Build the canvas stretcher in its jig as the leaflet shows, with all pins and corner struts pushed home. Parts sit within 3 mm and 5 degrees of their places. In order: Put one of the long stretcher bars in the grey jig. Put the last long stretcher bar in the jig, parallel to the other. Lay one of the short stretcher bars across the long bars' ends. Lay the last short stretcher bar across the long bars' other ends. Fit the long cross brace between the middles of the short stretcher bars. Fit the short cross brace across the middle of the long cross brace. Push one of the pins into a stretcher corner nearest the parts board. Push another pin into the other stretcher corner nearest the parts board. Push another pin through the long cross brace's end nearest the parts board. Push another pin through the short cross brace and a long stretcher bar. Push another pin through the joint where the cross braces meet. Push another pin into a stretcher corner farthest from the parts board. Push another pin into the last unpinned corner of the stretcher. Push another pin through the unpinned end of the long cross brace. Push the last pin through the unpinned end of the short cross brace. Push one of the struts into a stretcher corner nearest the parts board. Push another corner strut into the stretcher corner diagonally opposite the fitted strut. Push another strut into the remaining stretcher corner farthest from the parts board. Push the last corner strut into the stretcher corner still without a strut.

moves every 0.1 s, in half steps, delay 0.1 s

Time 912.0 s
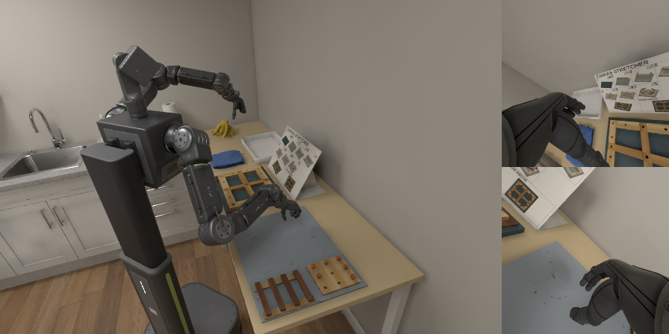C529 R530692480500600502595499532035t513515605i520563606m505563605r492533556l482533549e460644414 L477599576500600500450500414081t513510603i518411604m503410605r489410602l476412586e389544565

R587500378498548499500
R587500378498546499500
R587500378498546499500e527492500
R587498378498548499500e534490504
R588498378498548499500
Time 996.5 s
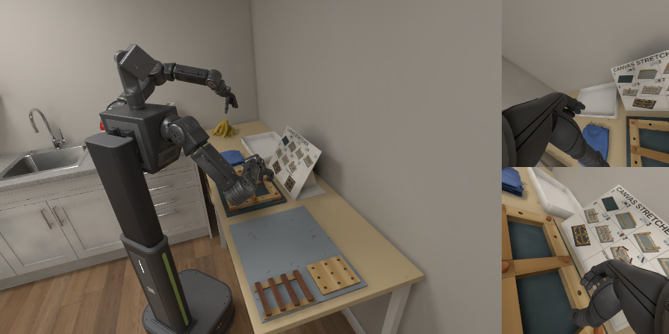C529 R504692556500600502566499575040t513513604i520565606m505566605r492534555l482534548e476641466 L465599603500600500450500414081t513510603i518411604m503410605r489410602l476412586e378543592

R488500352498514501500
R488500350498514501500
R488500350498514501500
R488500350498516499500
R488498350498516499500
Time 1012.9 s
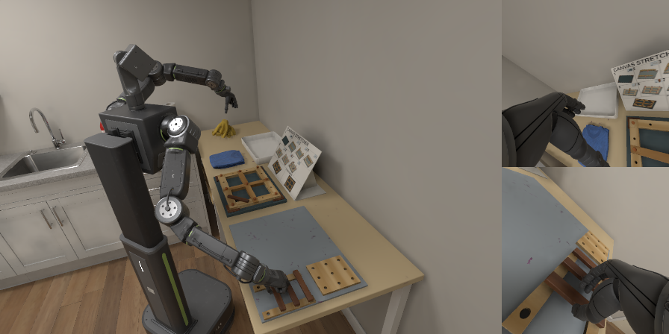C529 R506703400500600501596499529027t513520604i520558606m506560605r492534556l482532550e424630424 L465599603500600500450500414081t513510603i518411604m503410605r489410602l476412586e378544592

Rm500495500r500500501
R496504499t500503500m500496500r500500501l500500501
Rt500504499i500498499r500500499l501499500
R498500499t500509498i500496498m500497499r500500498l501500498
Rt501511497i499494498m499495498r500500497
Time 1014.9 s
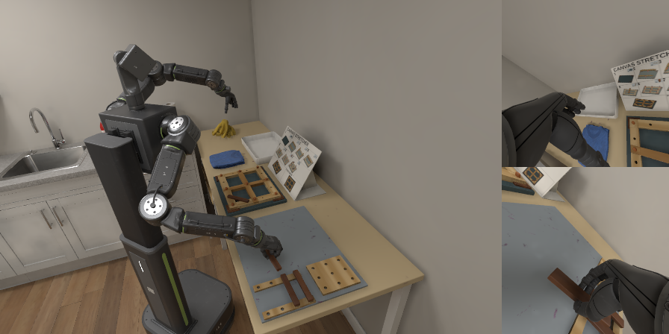C529 R503690431500600499592501539016t513525604i520553605m506554605r492534548l482535543e412626423 L465599603500600500450500413081t513510603i518411604m503410605r489410602l476412586e378544592

R485498650502484499500
R485498650502484501500
R486496650502484501500e504548543
R485496648502482501500i499495499m499495498r500501499e509552548
R485498648502482501500
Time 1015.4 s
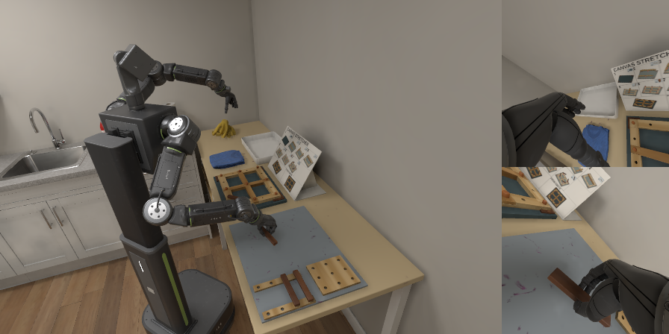C529 R501690461500600499587500549016t513525604i520553605m506554605r492535547l482535543e410633429 L465599603500600500450500413081t513510603i518411604m503410605r489410602l476412586e378544592

R485498648502484501500e523546542
R485498648502484501500e541532523
R485496648502484499500e563520506
R486496646501484498500e580516499
R485496648501484498500e584524512
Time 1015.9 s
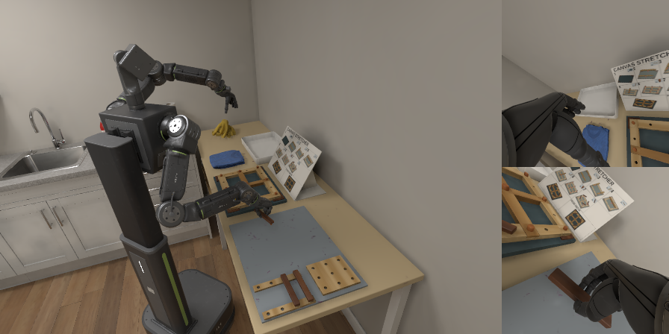C529 R498691491500600500581500559016t513525604i519554605m505554605r492536547l482535543e416641437 L465599603500600500450500414081t513510603i518411604m503410605r489410602l476412586e378544592

R484498645500484500500
R483498647502484501500
R483498647502482501500
R483496647502482501500
R483496647502482501500
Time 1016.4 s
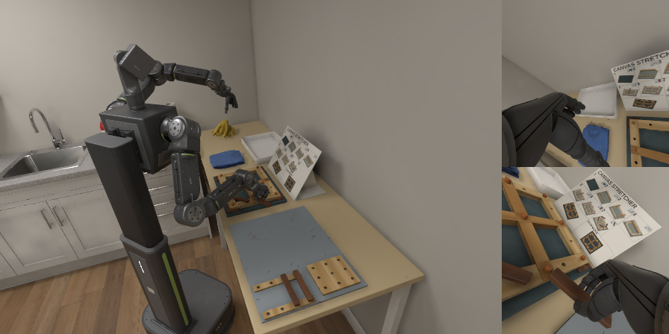C529 R496691518500600499575500567016t513525604i519554605m505554605r492536547l482535543e430649446 L465599603500600500450500414081t513510603i518411604m503410605r489410602l476412586e378544592

R483496647502484501500
R485496648502484501500e562528600
R485496648500484500500e563520602
R486496646501484498500e560514608
R486496646501484498500e549508615
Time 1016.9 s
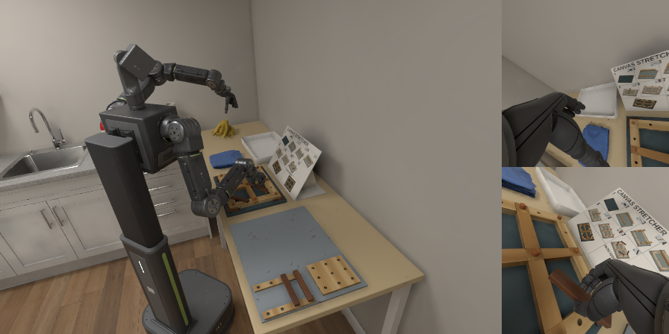C529 R493691551500600499566501576016t513525604i519554605m505554605r492536547l482535543e441657466 L465599603500600500450500414081t513510603i518411604m503410605r489410602l476412586e378543592

R483496647502484499500e557498611
R483496647502484501500e554490614
R483496647502484501500e557480615
R486498646502484501500e553472618
R486500646502484501500e553462618
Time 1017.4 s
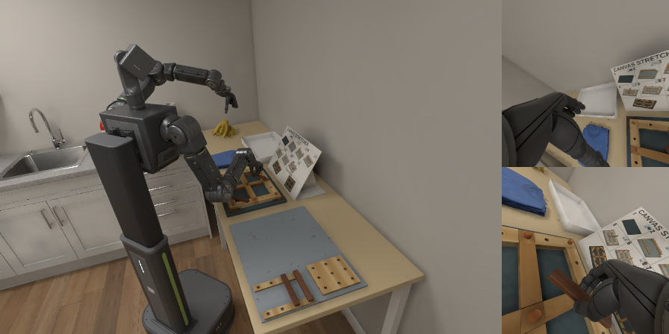C529 R490691581500600499557501582016t513525604i519554605m505554605r492536547l482535543e452656489 L465599603500600500450500413081t513510603i518411604m503410605r489410602l476412586e378543592

R487506634502484501500e546456612
R485510619502486501500e541452602
R489512593502490499500e532456581
R491514564502492499500e524464559
R495512538e516476536
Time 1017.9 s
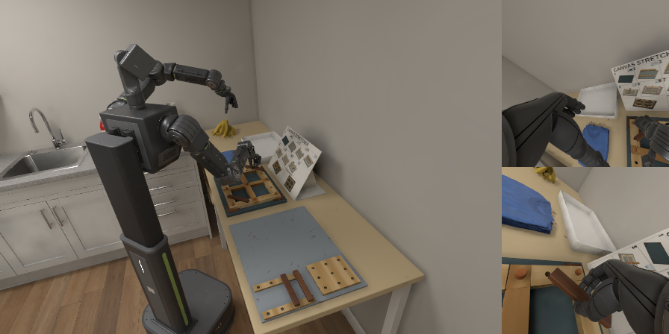C529 R488692606500600499549501587016t513525604i519554605m505554605r492536547l482535543e461648511 L465599603500600500450500413081t513510603i518411604m503410605r489410602l476412586e378543592

hold
hold
hold
Rt500510497
hold
hold
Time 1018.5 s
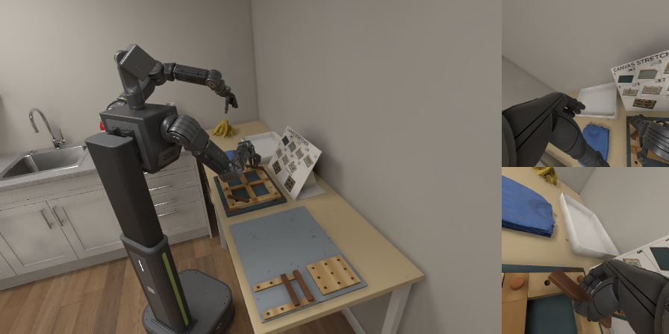C529 R488694609500600500547500588016t513525604i519554605m505554605r492536547l482535543e463645515 L465599603500600500450500414081t513510603i518411604m503410605r489410602l476412586e378543592

hold
R494508500501498504500
R491518502502498507500
R491520503
R493516502503498503500
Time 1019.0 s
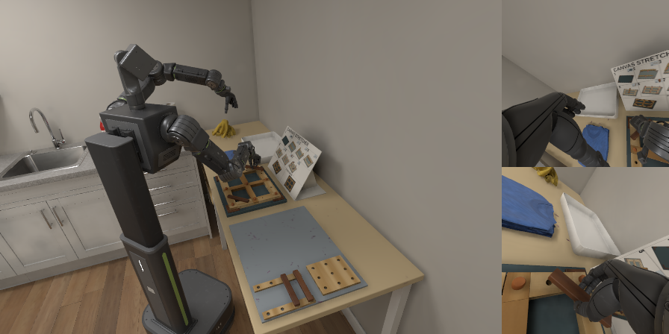C529 R488695610499600500547500588016t512525604i519554605m505554605r492536547l482535543e463645515 L465599603500600500450500414081t513510603i518411604m503410605r489410602l476412586e378543592

R496510501
R496508499
R497508497
R499508498
hold
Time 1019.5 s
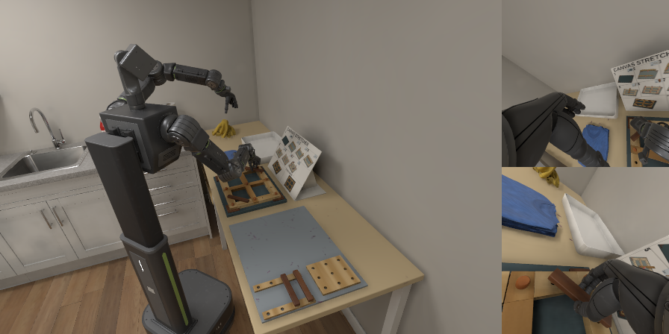C529 R487698610497600501546500589016t512525604i519554605m505554605r492536547l482535543e462646515 L465599603500600500450500414081t513510603i518411604m503410605r489410602l476412586e378543592

hold
hold
hold
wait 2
R497496497
hold
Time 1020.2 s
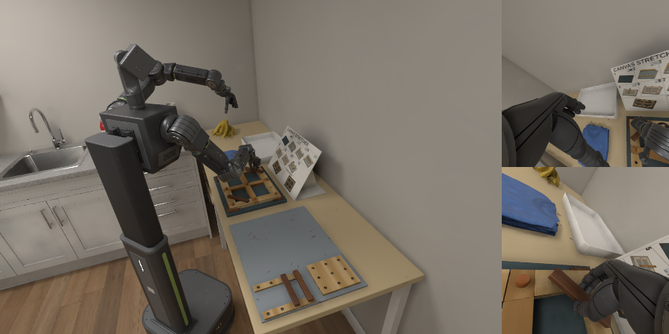C529 R487699610497600501546500589016t512525604i519554605m505554605r492536547l482535543e462646515 L465599603500600500450500414081t513510603i518411604m503410605r489410602l476412586e378543592

hold
hold
R497504497t500512497i500493498m500494498
R496508499t501515496i499491498m500492497
R496512499t501516495i499491497
R496510499i499491497m500491496
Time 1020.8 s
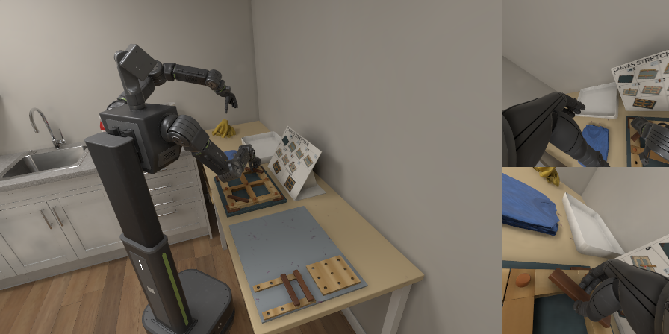C529 R487699610497600502546500589015t512526604i520553605m505554605r492536547l482535543e462646515 L465599603500600500450500414081t513510603i518411604m503410605r489410602l476412586e378543592

hold
R498502499
hold
hold
hold
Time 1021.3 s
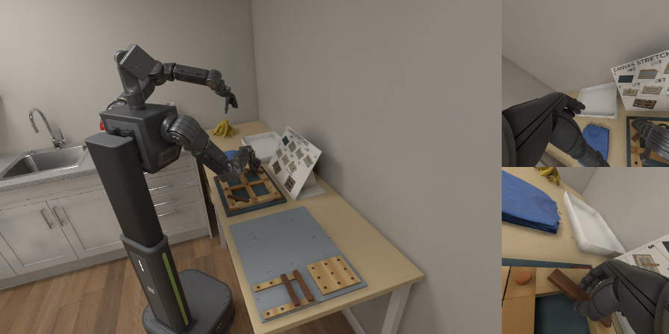C529 R487701610497600501546500589015t512526604i520553605m506553604r492536547l482535543e462646516 L465599603500600500450500414081t513510603i518411604m503410605r489410602l476412586e378543592

R501498498t500508498i499496499m500496499
R503496497t501500500i500500501m500499500
Rt500499500i500501500m500501500
R501496496t500499500i500501500m500502500
R499490498t499499499i500502499m500502499
R499480498t499498500i500503500m500503500
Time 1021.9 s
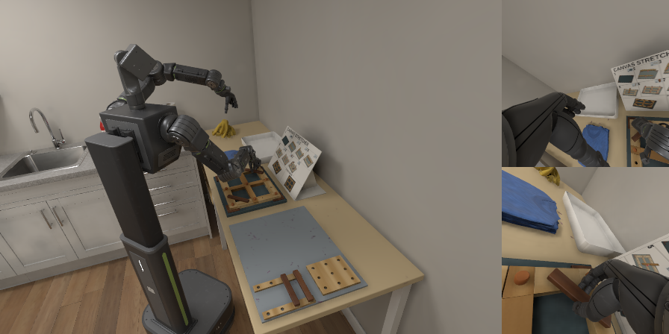C529 R487701610497600501546500589019t513523604i520555606m506555605r492536547l482535543e462646515 L465599603500600500450500414081t513510603i518411604m503410605r489410602l476412586e378543592

R498468493t500492500i500509500m500508500r500499503l500499502
R500462485498502499500t500491501i500509500m500509501l501498503
R504460457498506499500t500492500r500499506l501498504
R509464428498508499500t500496500i500503500r500499504l500500503
R513474393500512500500r500500503l500500502
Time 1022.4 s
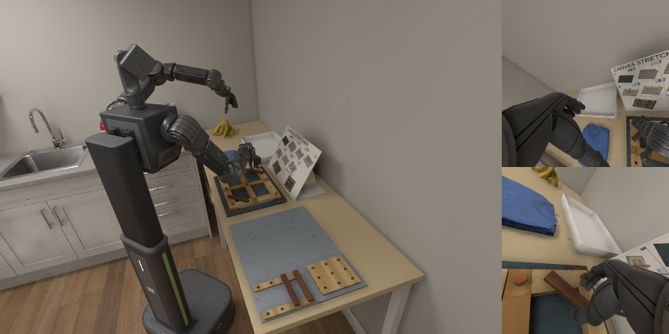C529 R488695608498600501547500588037t512515605i520564605m506564605r492535551l482533546e463646512 L465599603500600500450500414081t513510603i518411604m503410605r489410602l476412586e378543592

R515484373500514500500m499501500r500500502
R519494360500516500500l500499502
R519498353498516499500r500500502l500500501
R519500353498516499500l500500502
R519500353498516499500r500499501
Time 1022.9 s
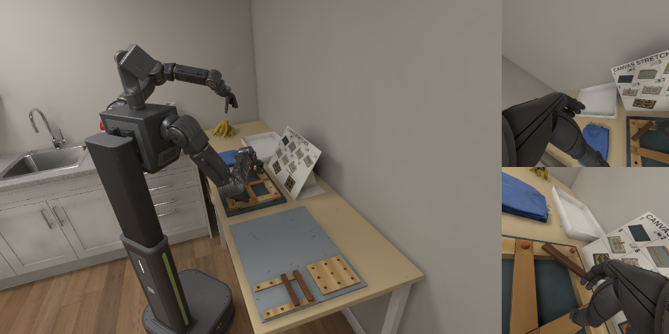C529 R491692584498600502555500584040t512513604i520565606m505566605r492534554l482533549e465651489 L465599603500600500450500414081t513510603i518411604m503410605r489410602l476412586e378543592

R519500353498516499500
R519500353498516501500
R519498353498516501500
R519500353498516499500
R519500353498516499500
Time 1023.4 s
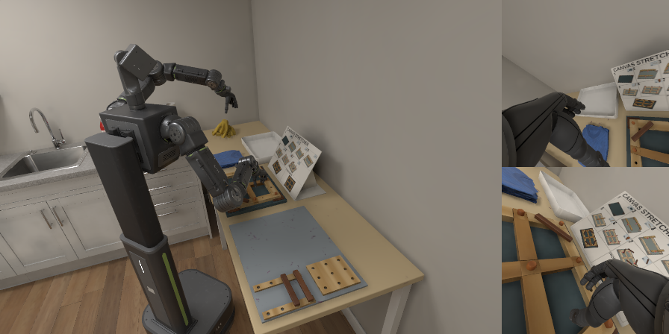C529 R496692554498600501564500577040t512513604i520565606m505566605r492533556l482533550e464648462 L465599603500600500450500414081t513510603i518411604m503410605r489410602l476412586e378543592

R519500353498516499500
R519498353498516499500
R519498353498516499500
R519500351498518499500
R519500351498518499500
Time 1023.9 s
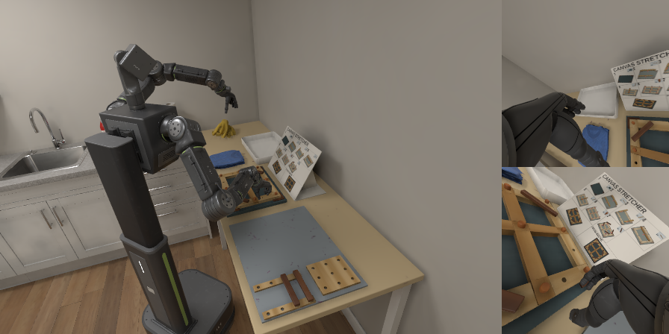C529 R499692528498600501571500570040t512513604i520565606m505566605r492533556l482533550e459637438 L465599603500600500450500414081t513510603i518411604m503410605r489410602l476412586e378544592

R519500351498518499500
R519498351499516498500e456420424
R519498351499516498500e448428436
R521498352499516498500e434446449
R521498352498516499500e423464465
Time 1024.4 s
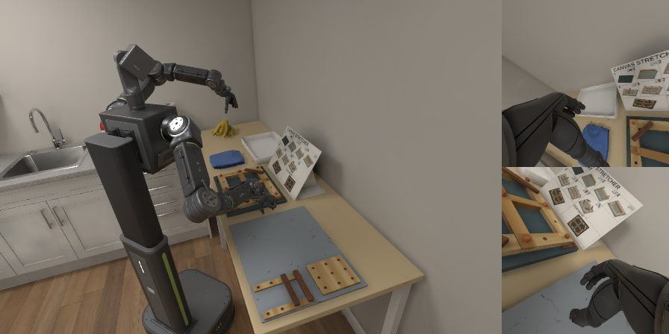C529 R504692496498600501579501561040t512513604i520565606m505566605r492533556l482533550e449622421 L465599603500600500450500414081t513510603i518411604m503410605r489410602l476412586e378544592

R519500351498518499500e422476475
R519500353498518499500e430478481
R519500353499518498500e438482486
R519498353499516498500e444490492
R519498353499516498500e451498498
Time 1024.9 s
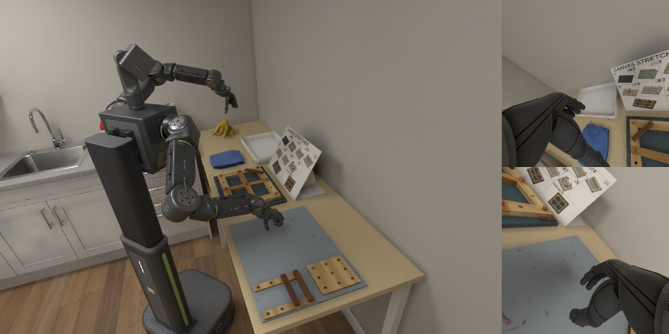C529 R508692466498600501586501551040t512513604i520565606m505566605r492533556l482533550e435615415 L465599603500600500450500414081t513510603i518411604m503410605r489410602l476412586e378544592

R519498353499516498500e457508504
R519498353499518498500e463524512
R519498353498518499500e468542522
R519502353498516499500e480556532
R518508357498516499500e496568541
